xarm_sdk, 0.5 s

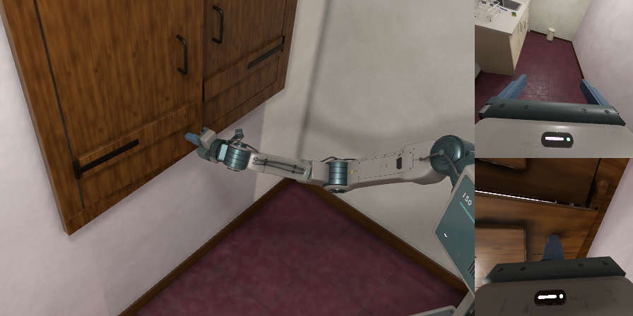R 702 -685 928, 52 -81 -25, -33 8 -94, 0. L 415 609 1389, 84 32 -43, 44 -87 21, 110. Camera 953 559 2143, -22 -66 -72, -96 26 5
right.set_servo_cartesian([702.4, -685.3, 927.6, -105.0, -13.3, -143.7])
right.set_gripper_position(0)
left.set_servo_cartesian([414.6, 608.8, 1389.2, 154.2, -61.2, 49.6])
left.set_gripper_position(850)

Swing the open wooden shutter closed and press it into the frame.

right.set_servo_cartesian([724.3, -722.8, 926.8, -102.8, -13.1, -145.0])
left.set_servo_cartesian([414.5, 609.1, 1389.0, 154.2, -61.2, 49.7])
